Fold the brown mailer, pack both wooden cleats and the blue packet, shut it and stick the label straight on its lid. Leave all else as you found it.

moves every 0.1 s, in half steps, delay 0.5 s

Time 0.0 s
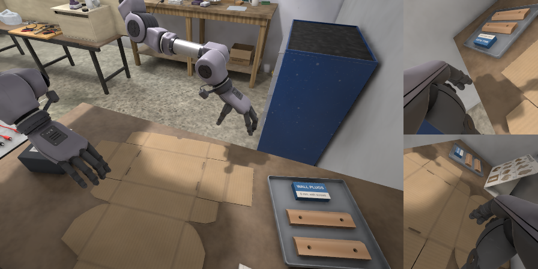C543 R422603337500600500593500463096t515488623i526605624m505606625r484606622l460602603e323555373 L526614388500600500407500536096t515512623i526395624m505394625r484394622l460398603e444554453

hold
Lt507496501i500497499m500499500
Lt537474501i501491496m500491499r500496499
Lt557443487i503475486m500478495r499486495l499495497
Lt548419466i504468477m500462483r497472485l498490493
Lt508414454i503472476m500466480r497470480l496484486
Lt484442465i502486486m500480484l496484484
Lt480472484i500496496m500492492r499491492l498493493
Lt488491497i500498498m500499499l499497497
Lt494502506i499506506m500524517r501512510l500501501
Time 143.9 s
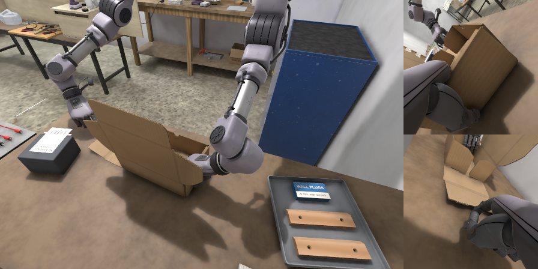C543 R389637412510599495559489420000t533578594i526610622m505540564r489537559l473536555e417544474 L492633345475595484579511440005t514462624i522441625m505443626r488444621l469437609e538542397

R522464491i500502499
R527468490
R529472487i501505498
R532474487i501506498
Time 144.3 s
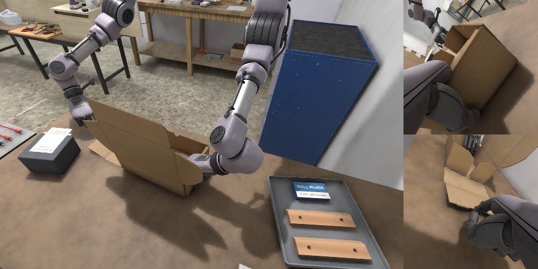C543 R391635412510599495558490419000t533578594i526608622m505540564r489537559l473536555e419546478 L492633345475595484579511440005t514462624i522441624m505443626r488444621l469437609e538542397

R531476485i501507497
R535484484i501507497
R536498482i501507497
R536508482
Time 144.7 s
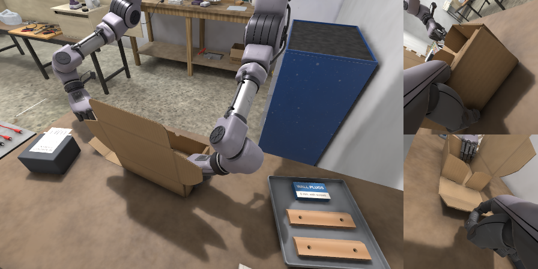C543 R395628410510599494558489419000t533578594i526604623m505540564r489537559l473536555e423549485 L492633345475596484579511440005t514462624i522441624m505443626r488444621l469437609e538542397

R525496480494492506500
R515474476487484510500i500502499
R512466473485482513500
R515466470483482512500i500502499
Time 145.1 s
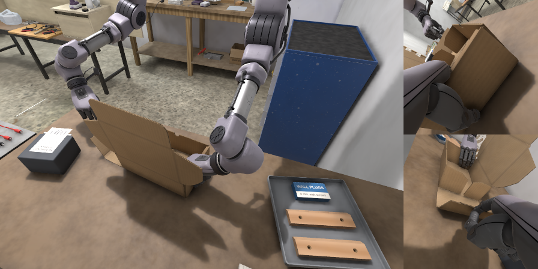C543 R402623407510599494558489419000t533578594i526610621m505540564r489537559l473536555e428550486 L492633345475595484579511440005t514462624i522441624m505443626r488444621l469437609e538542397

R516468469483480512500
R516470469485480513500
R519472469485482513500i500502500
R523474467485482510500
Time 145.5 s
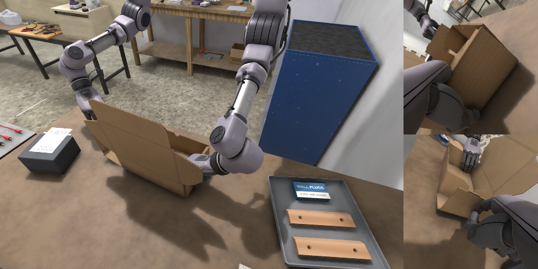C543 R407621403508599491562488423000t533578594i527612620m505540564r489537559l473536555e432552485 L492633345475595484579511440005t514462624i522441624m505443626r488444621l469437609e538542397

R523476467485482510500
R525480466485484510500
R526484467486484512500i500502499
R526486467487486510500
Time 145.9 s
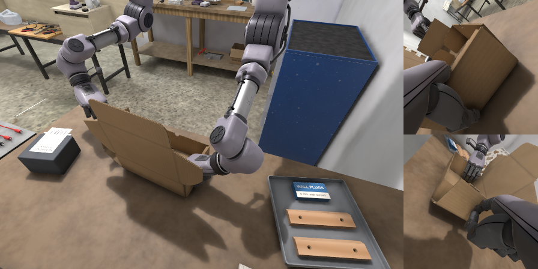C543 R410614396500598479574486434000t533578594i527611621m505540564r489537559l473536555e435552483 L492633345475595484579511440005t514462624i522441624m505443626r488444621l469437609e538542397

R517492480492490506500
Ri500501499
hold
Ri500500499
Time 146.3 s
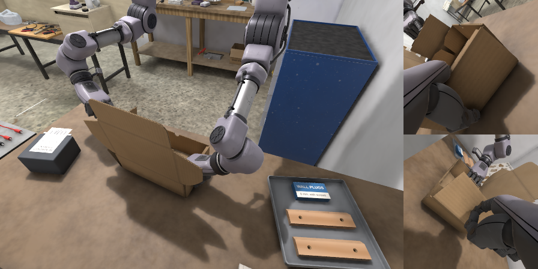C543 R415609388496595468583485446000t533578594i527611621m505540564r489537559l473536555e439553479 L492633345475595484579511440005t514462624i522441624m505443626r488444621l469437609e538542397

Ri500499500
hold
R500502503i500501500
R500504503i500501500
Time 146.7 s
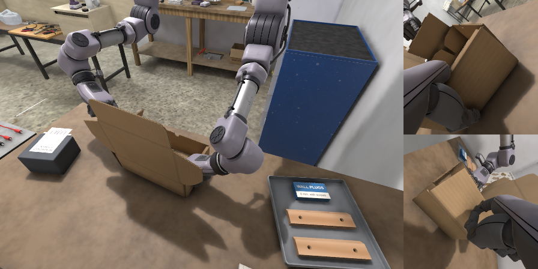C543 R418607383494592462587486453000t533578594i527612621m505540564r489537559l473536555e442552476 L492633345475595484579511440005t514462624i522441624m505443626r488444621l469437609e538542397

hold
Ri500500501
hold
hold
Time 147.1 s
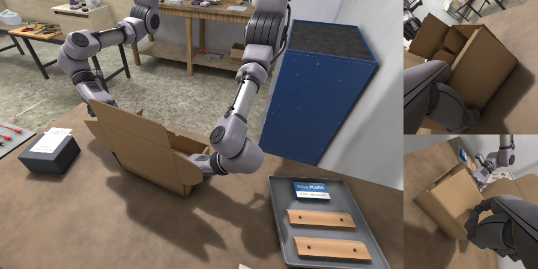C543 R418607383495592462587486453000t533578594i526610621m505540564r489537559l473536555e442552476 L492633345475595484579511440005t514462624i522441624m505443626r488444621l469437609e538542397

Rt500498503i500499500m500500501
Rt499484516i500499501m500498512r500499505
Rt493453531i500498502m500510541r501499527l501496514
Rt488427527i500497502m500541556r499521555l499507541
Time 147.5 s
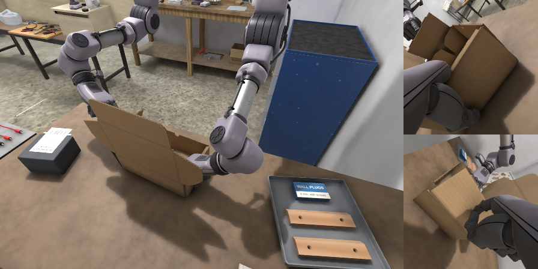C543 R418607383495592462587486453000t533578594i526611621m505540564r489537559l473536555e442553476 L492633345475595484579511440005t514462624i522441624m505443626r488444621l469437609e538542397

Rt485430511i500497501m500565543r496556555l492541551
Rt488454498i500498501m500554518r495567531l486568530
Rl489552507
Rm500509499r498520498l494526494
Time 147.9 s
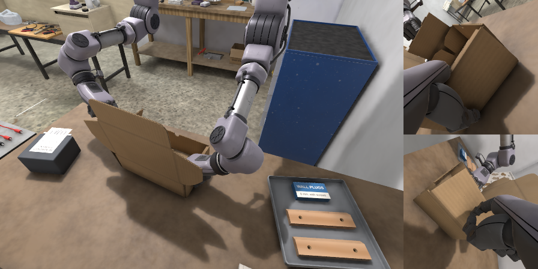C543 R418608383495592462587486453000t532569605i526609623m505538573r489536563l473535555e442553476 L492633345475595484579511440005t514462624i522441624m505443626r488444621l469437609e538542397

Rr499507498l498508496
Rt500499500r500503499
Rl499503499
hold
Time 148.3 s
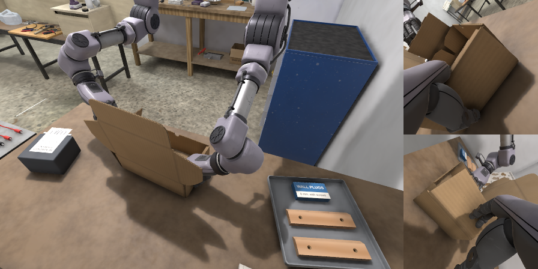C543 R418608383495592462587486453091t517496625i526605624m505597626r486586624l466574610e442553476 L492633345475595484579511440005t514462624i522441624m505443626r488444621l469437609e538542397

Ri500502499
R506498500500502500500t500503501i500498501m500497500r500497500l501498501
R518492498497502500500t500507502i500495502
R528490494494502497500t500519504i499489503m500494501r500495500l501496502
R532494489491502497500t501535503i499481502m500489501
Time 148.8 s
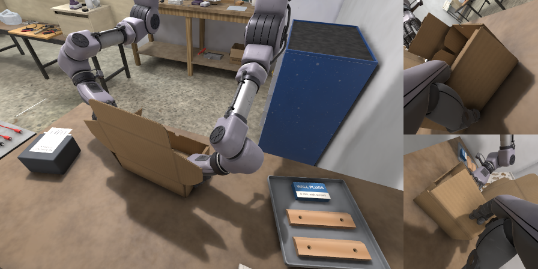C543 R418608383494592462587486453096t515488623i526605625m505606625r484606622l460602603e442553476 L492633345475595484579511440005t514462624i522441624m505443626r488444621l469437609e538542397

R532500487490502496500t501533501i499484501m500489500r500495500l501496502
R535504487489502495500t502535496i499484499m500489500
R534508488489500495500t501518495i500491496m500489499r500495500l501496502
R534514488489500495500t499482498i500504496m500489499r502483500l503485503
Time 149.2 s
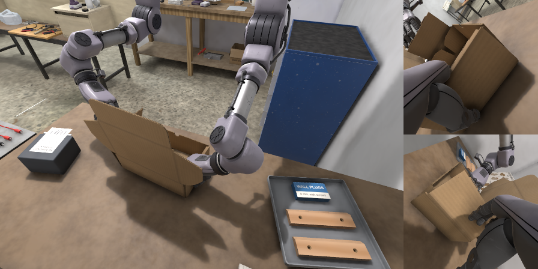C543 R421606383494592461587485453094t515493625i525600626m505603625r484603622l461600604e444553477 L492633345475595484579511440005t514462624i522441624m505443626r488444621l469437609e538542397

R531518488489502492500t498488500i500495497m500479499r503471500l505478504
R529520490487502490500t499489500i500498499m500482499r502480500l503484502
R524524492490502490500t500495500i500501500m500497500r500496500l501495500
R518524493493502490500t500490500i501511500m500511500r499507500l499504499
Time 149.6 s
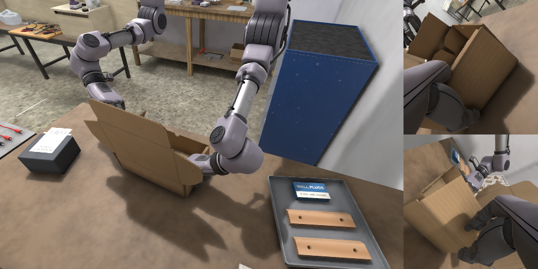C543 R428606380497589454585478453031t516535625i523574629m505588626r485598621l462596606e449553477 L492633345475595484579511440005t514462624i522441624m505443626r488444621l469437609e538542397

R515524495494500492500t500496500i501508501m500508501r500503500l500501499
R511522497494498492500t500496500i501512501m500506500r500503500l499503500
R510520498496500493500t500499500i501509501m500502500r500501500l500501500
R507514498499500496500t500495500i501511500m500505500r500505500l499504500
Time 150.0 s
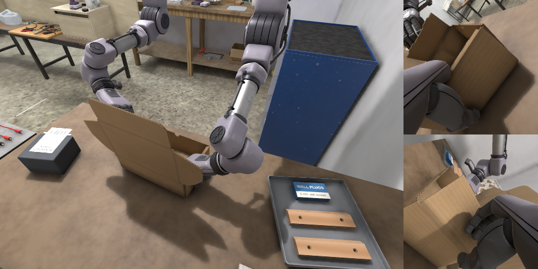C543 R434609377502584446583469454030t515523624i522569625m505567624r487572622l466575610e452554477 L492633345475595484579511440005t514462624i522441624m505443626r488444621l469437609e538542397

R507510498500500497500t500498500i501506500m500502500r500502500l500502500
R506508497t500498500m500502500r500502500
R506506497t500502500i500496500m500497500r500497500l501497500
R508504497i499495500
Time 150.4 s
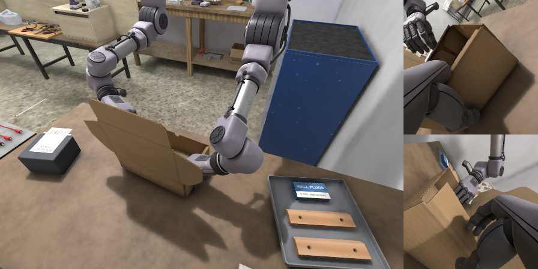C543 R437614375507581442581462456047t515516624i523578625m505578625r486578622l465579609e450553476 L492633345475595484579511440005t514462624i522441624m505443626r488444621l469437609e538542397

R508508497504500507500t500504500i499494500m500496500r500496500l501496500
R508516497510500518500i499495500m500497500
R507518498513500524500t500503500i500495500m500497500r500498500
R504516499512500522500t500501500i500499500m500501500r500497500l500498500
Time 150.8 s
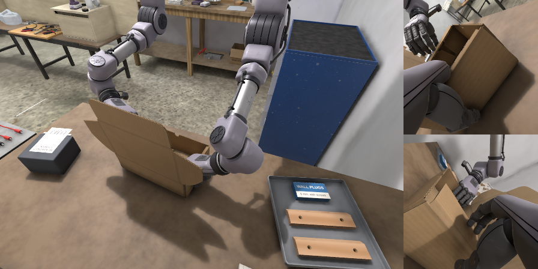C543 R439615374509581442580460456055t515513624i524586625m505581625r486581622l465581609e450553475 L492633345475595484579511440005t514462624i522441624m505443626r488444621l469437609e538542397

R503516500510500518500t500506499i500498500m500499500l501498500
R500516500509500517500
R500518500506500514500t500506499i500496500m500497500r500498500l501498500
R499524501504500510500t500504500i500496500m500497500r500497500l501497500
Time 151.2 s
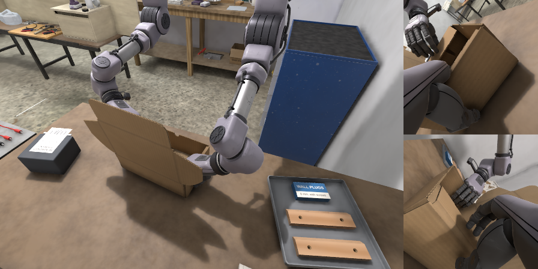C543 R440617374502584445583468454046t515517624i523580625m505576625r487577622l466576609e453553474 L492633345475595484579511440005t514462624i522441624m505443626r488444621l469437609e538542397

R499530504504500504500t500504500i500496500r500497500l501497500
R497532503506500503500t501504500i500497500m500498500r500497500l501497500
R499530501508500500500t501505499i500496500m500497500r500497500
R497530500510498498500t501506499i500496500l500498500
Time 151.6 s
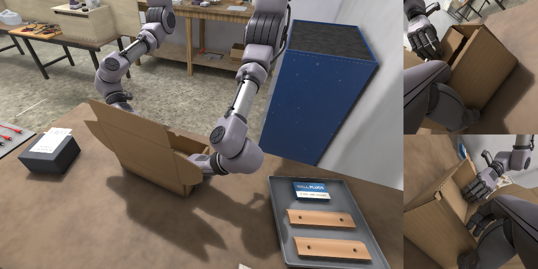C543 R440621373492587451586482453040t515522624i523579625m505575625r487574622l466574609e459552471 L492633345475595484579511440005t514462624i522441624m505443626r488444621l469437609e538542397

R493524504511500497500t501508499i500496500m500497500r500498500l500498500
R487514510508502497500t501509498i500496499m500496499r500498500l500498500
R489504512t501509498i500495499m500495499r500497500l501497500
R492502509503502500500t501507498i500495499m500494498r500496499
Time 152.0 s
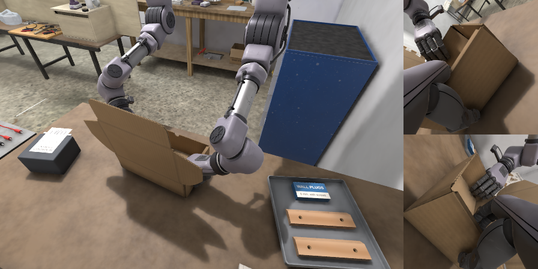C543 R440627374489588454587486452034t515525624i523575625m505572625r487570622l467571609e458552469 L492633345475595484579511440005t514462624i522441624m505443626r488444621l469437609e538542397

Rt501506499i500494499m500493498r500495498
Rt501507498i500494499m500492498l500499500
Rt501508498i500494499
Rt501510498i500493499m500492498l500499500
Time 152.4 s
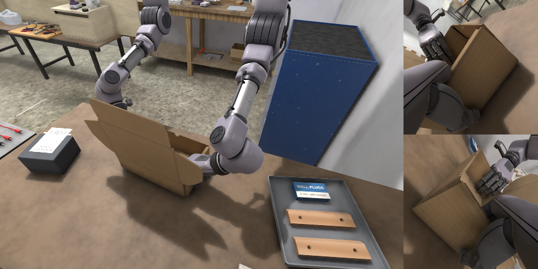C543 R439630375491591460586487451025t515531623i523571625m505570625r487569622l467568609e455551465 L492633345475595484579511440005t514462624i522441624m505443626r488444621l469437609e538542398

Rt501511497i500492499
Rt501512496i499491498m500491497l500498500
Rt501514496i499490498m500490497
Rt502515495m500489497
Rt502516495i499489498r500495499l500498500
Rt502517494i499489497
hold
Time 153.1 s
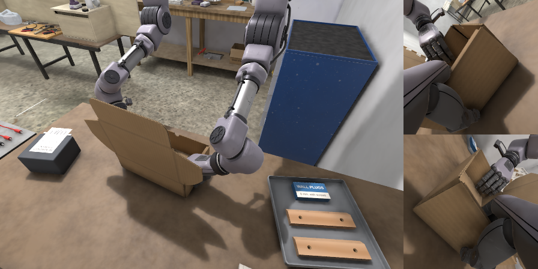C543 R438630375491591460586488451022t515532623i523570625m505569625r487568622l468566609e455551465 L492633345475595484579511440005t514462624i522441624m505443626r488444621l469437609e538542397

Rt502519493i499488497m500489496r500495499l500498499
Rt502520493m500488496
Rt502521492i499487496r500494498l500498500
Rt503522491l499499500
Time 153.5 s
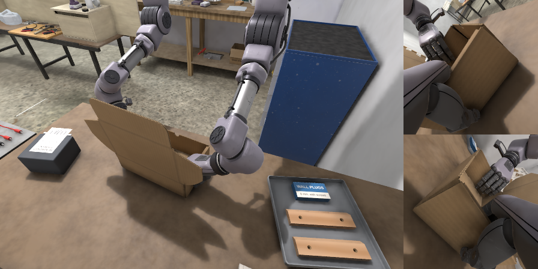C543 R439630375491591461586488451021t515533623i522569625m505569625r487568621l468565610e455551465 L492633345475595484579511440005t514462624i522441625m505443626r488444621l469437609e538542397

hold
R494500506t503524490i499486496m500488495l499498500
Rt503525490i499485496m500487496l499498500
R496500504t503526489m500487496l499498500
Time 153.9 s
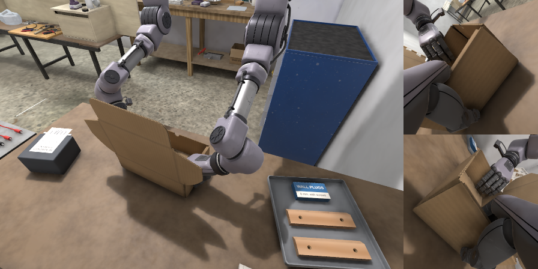C543 R439630375491591460586488451021t515533623i522568625m505568625r487567622l468565609e455551465 L492633345475595484579511440005t514462624i522441625m505443626r488444621l469437609e538542397

Rt503526489i499486496m500488496r500495499l499497499
Rt503527488i499487496m500488496l499496499
Rt503528487i499487496m500488496r500496499l499497499
Rt504527487m500490497r500498500l499497500
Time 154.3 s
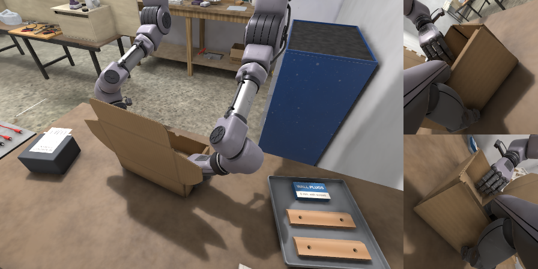C543 R438630375490591461586488451017t515534622i522566624m505567625r487566621l468565609e455551465 L492633345475595484579511440005t514462624i522441624m505443626r488444621l469437609e538542397

Rt504528486i499489496m500489496r500498500l498497500
Rt504530485i499488496r500497500l498496500
Rt505531484m500488495l498496499
Rt505532483i499487495m500487495r500496499l498495499
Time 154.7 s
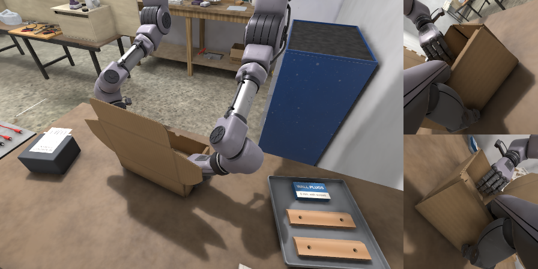C543 R437631376490591461586489451005t515540622i521558623m505560623r488563620l468564609e455551466 L492633345475595484579511440005t514462624i522441624m505443626r488444621l469437609e538542397

Rt505533481i499486494m500487494r500495498l498495499
Rt505531483i499488495m500488495l498496499 L502512507
Rt504524489i500492497m500490496r500497499l498497500 L502506507
R501498499499500499500t503518493i500495499m500492497r500498500l497497500 L502502507t501492497i500504499m500504498r500501500
R500498497501496499500t502515494i500498499m500493497r500499500l497498500 L502496507t500497499i500501499m500501499r500501500
R499500496506492497500t502512496i500499500l497497499 L500490506t500499500i500500499m500499500r500500499
R497500494508490497500t502510497i501500500m500494498r500498499l497497499 L499486501t500499500i500499500r500499500l500499500
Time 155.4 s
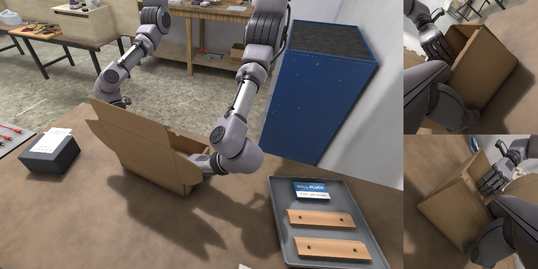C543 R437631376490592461586489451004t515540622i521558624m505559625r488561621l469563609e455551466 L492633345475595484579511440005t514462624i522441624m505443626r488444621l469437609e538542397

R496500496508488497500t501509497i501500500m500495498l497498500 L499486499t500499499
R497502497508488497500t501508497i501500500r500499500l496500500 L501490501501498501500t500499499m500499500r500498500l500499500
R497502497508490497500i500498500m500494498l499502501 L501492501503498503500i500499500m500499500r500498500l500498500
R497502497508490497500t499507498r500501501 L503492503506498503500t501503500i500496500m500496500r500495500l499495500
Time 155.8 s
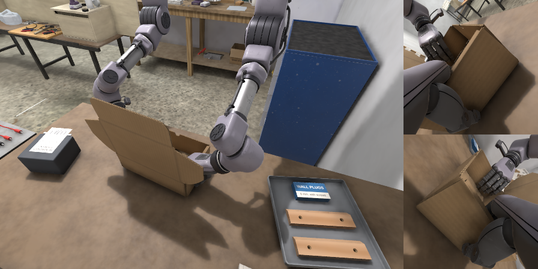C543 R438630376491592462588489453005t515539623i521558624m505559625r488561621l469563609e454551465 L492632346476596484579510440006t514463624i522441624m505443626r488445621l469437609e539543399

R496502496507488498500t499505499i500498500 L501492501506496503500t501502500i500497500m500497500r500496500l500498500
R497502497504492499500t499503499i500499499m500495498 L501490504t501506500i500495501m500494500r499494500l499497500
Rt500504499r500499500l500499500 L503486506503498503500t500503500m500497499r500497501l500499500
Rt500506498i500498499 L504470507506496506500t500505500i501494500m500495499r500495501l499496500
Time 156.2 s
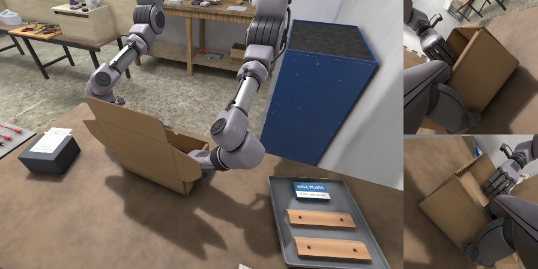C543 R437630375496594467591489460006t515539623i522560625m505559625r488560621l469562608e450549460 L492630346475596484580511440010t514465624i522440625m505442626r488443621l468436609e541545402

L504452507509494505500t500502500i500497500m500498500r500498500l500498500
Rr500499500 L503438514509492505500t500505500i501495500m500495500r500495500l499495500
L502428518510492507500t500503500m500497500r500497500l499497500
L502432527510494507500t500506500i501494500m500495500r499494500l499495500
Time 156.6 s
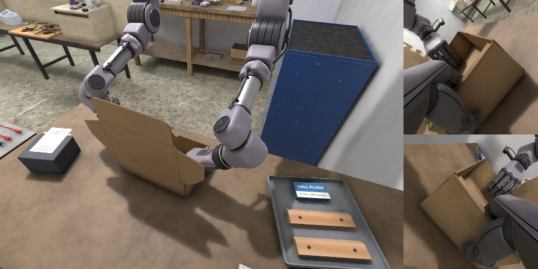C543 R437630374500596470593490465006t515538623i522560625m505558625r488561622l468564609e447546454 L492628346474596487581514442019t515469624i522435625m505437626r488437621l468432609e542545403

L498446531509494505500t500503500i500497500m500498500r500497500l499498500
L495462540509496505500t500505500i500495500m500495500r500495500l499495500
L494472541506496506500t500507500i501493500m500493500r499493500l499494500
L495484528i500495500
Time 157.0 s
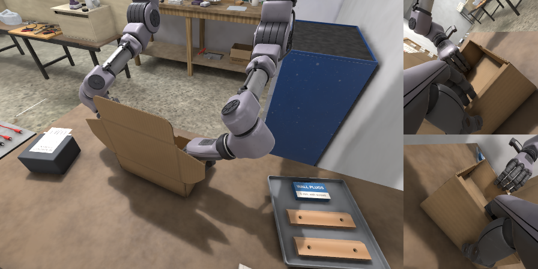C543 R437630374500596470593489465006t515539623i522560625m505558625r488560621l469563609e447546454 L493616349471595490583520447028t515474624i523429625m505432625r487432622l467428609e548548408

Li500499500l500499500
hold
Li500502500l500502500
Li500502500
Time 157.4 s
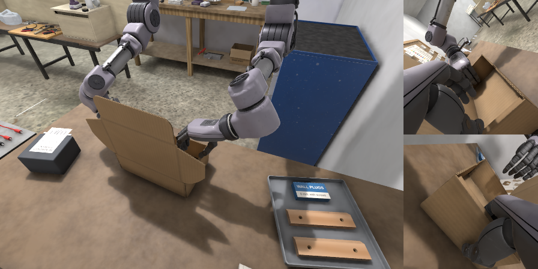C543 R437630374500596470593489465006t515539623i522560625m505558625r488559621l469563609e447546454 L492606356467594495584526452039t515479624i523423625m505427625r487427622l466423609e554551417

hold
Lt500501500i500499500
Lt500507502i501492502m500495501r501506498l500501500
Lt500517502i501485502m500486502r502525486l503516497
Lt501523499i502478499m500478500r503536467l507536481
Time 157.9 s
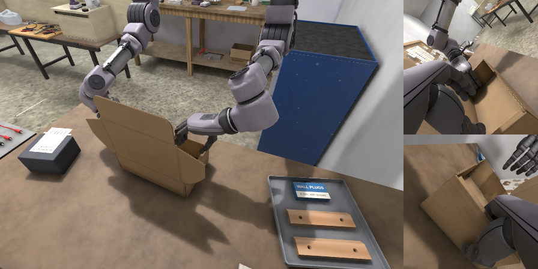C543 R437630374500596471593490465006t515539623i522560625m505558625r488559621l469563609e447546454 L492604358466594495584527453047t515484624i523421625m505422625r486422622l465421609e555552420

Lt501520497i502482497m500478499r502528454l507536463
Rt499505499m500495498r500499500l500499500 Lr500510464l504521460
Lr500501480l500505472
Ll500501490
Lr500501497l500500496
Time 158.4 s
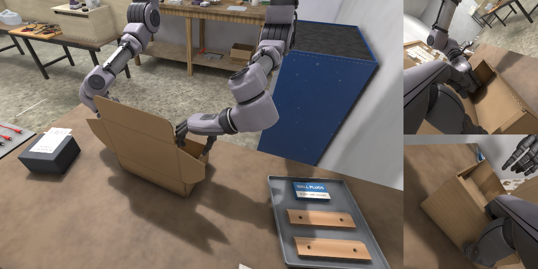C543 R437630374500596470593490465006t515539623i522560625m505558625r488559621l469563609e447546454 L492604358466594495584527453071t514497626i524409627m505412627r488441612l468433607e555552420

Rt500506498m500494498r500499500 Lm500501500
Lm500515500
Lm500544487
Lm500556463l500499499
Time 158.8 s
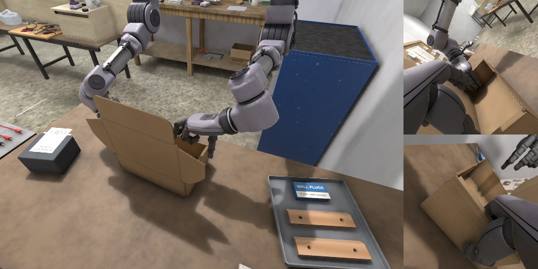C543 R437630374500596471593490465006t514538624i522560625m505558625r488559622l469562609e447546454 L492604358466594495584527453096t515512623i526395624m505394625r489459568l473463563e555552420

Lm500539455
Lm500516469
hold
Lm500502493
hold
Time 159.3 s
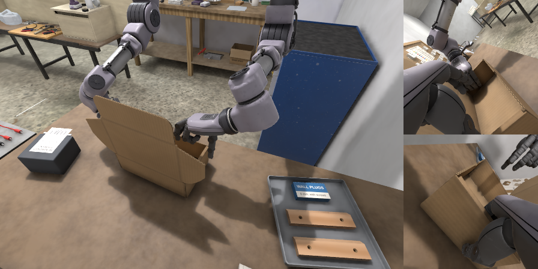C543 R437630374500596470593490465006t514539624i522560625m505558625r488559622l469562609e447546454 L492604358466594495584527453092t515513623i526395624m505416623r489460566l473463561e555552420

Rt501512496i500495499m500493497r500498499l500499500 L507502498503492500500t500499500i500503501m500500497
Rt501517493i500493498m500492496r500497499 L520504497508478500500t500497501
R503500500t501508497i500496499m500496498r500499500 L532506495513466498500t500497501i500505501
Rt500499500i500501500m500500501r500501500l500501500 L535508495514464500500t500495501i500503501
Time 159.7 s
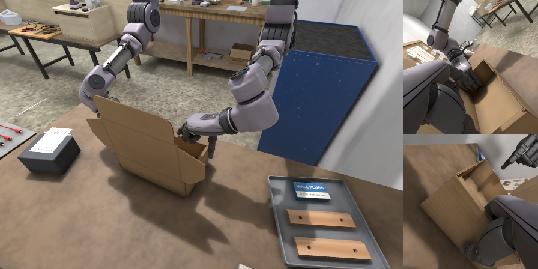C543 R437630374500596470593490465006t514538624i522560625m505558625r488559622l469562609e447546454 L492604358466594495584527453072t515512623i526395624m505456579r489460566l473462560e555552420

Rm500501500 L537510494513462501500t500484503i499513503m500500499r500500499l500500499
R503500497t500499500i500501500r500501500l500502500 L538510492510462501500t500498500i500502500m500499500r500499500l500501500
Rt500501500l500501500 L538510492510462501500t500499499i500501499m500500501l500501500
R501498499t500501500i500501500r500501500l500501500 L539512491510462501500t499501499i500498498m500500501l500500501
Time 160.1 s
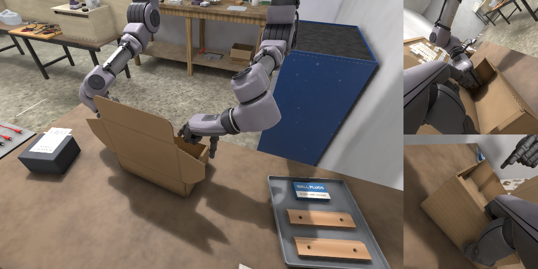C543 R437630374500596471593490465005t514539623i522559625m505558625r488558621l469561609e447546454 L493605358467594495587528459069t515511623i526397625m505457574r489460566l473462560e557552421

Rt500498500i500503500m500503500r500504500l499503500 L541512492510464501500t500497499i500502499l500499500
R500498500t500491500i501507500m500508500r499508500l499506500 L544514492510464501500t500496500i500504500r500501500
R500496500t500495500i500503500m500504500r500503500l500502500 L546514489510462501500t500495500i499505500
Rt500494500i500505500m500504500r500504500l499503500 L548514488510462501500t500494501i500506501m500500499
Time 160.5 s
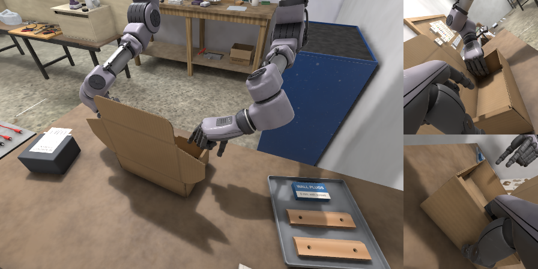C543 R437630374500596471593490465008t514537624i522561625m505559625r488559622l469562609e447546454 L501607357468595495594531487054t515501626i525407627m505456574r489460566l473463559e567552426

R500480500 L552514486510462501500t501481500i499517500m500500497r500500498l500500498
R501448499t501493500i501507500m500505500r499506500l499506500 L555512486508462500500t500499500i500501500m500500499r500499500l500501500
R500422500t501496500i500504500m500503500r500503500l499503500 L559512485510464498500t500501499i500499499m500500501l500500501
R497416506t501494500i501506500m500505500r500505500l499505500 L561512486511464500500t499503499i500498499r500500501l500500501
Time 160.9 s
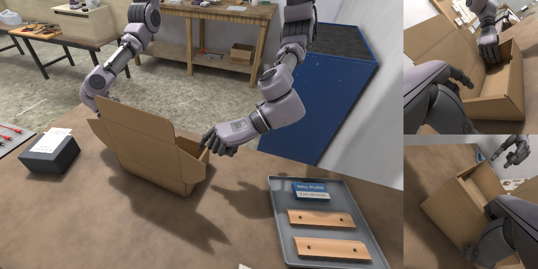C543 R437630374500596471593489465015t514534624i522564625m505563625r488563622l468566609e447546454 L510609355469595494594531515054t515500624i525407626m505456575r489460566l473462560e576551431

R492428517500508497500 L563512483511464500500t500501500i500501500
R485444538498520493500t500496500m500503500r500503500 L565512485511464500500
R479456560498528490500m500502500r500502500 L566512483513464498500t500501500i500499500
R475460573498534487500i500499501 L568514485514462500500
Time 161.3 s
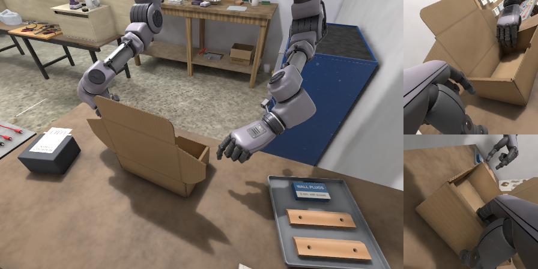C543 R437625374500596470593490465027t514527624i523570625m505568625r487568622l467570609e450548457 L521612352470595493585530543035t516488625i524419626m505456573r489460565l473462559e584549435

R473460574498536487500t500498501m500501500r500501500l500501500 L570514482514462500500
R472458576498538487500m500501500r500501500 L576516482513464498500
R472460576498536487500m500501500r500501500 L579518481511464500500
R472460576497536486500 L580520480511464500500
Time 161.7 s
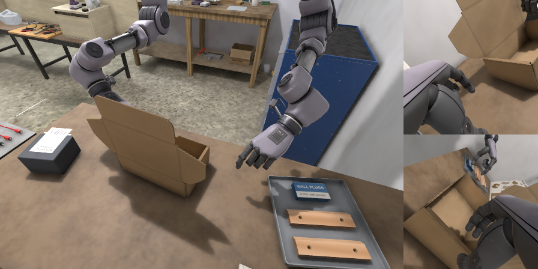C543 R436609378500595470590487459038t515521624i523576625m505573625r487573622l466575609e454551466 L534614348472596494571525566042t515492624i524416626m505456574r489460566l473462560e592546437

R479468560497528489500 L585524481513462498500
R489484529499514496500 L586526480513462498500
R496496504 L591526477510462498500
L597526474510462498500
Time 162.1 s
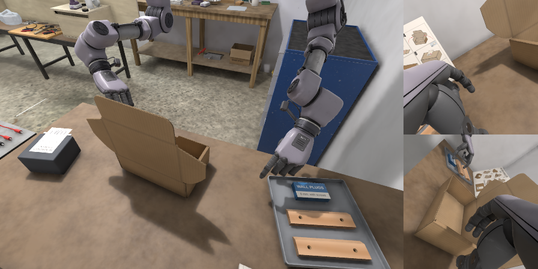C543 R430600393500595469576480438041t515519625i523575626m505574625r487574622l466575609e454555487 L549617345473596497550517585042t515492624i524415625m505456574r489460566l473462560e597543437

L575522483507472498500
L538512492504486499500
L508504497501496499500
hold
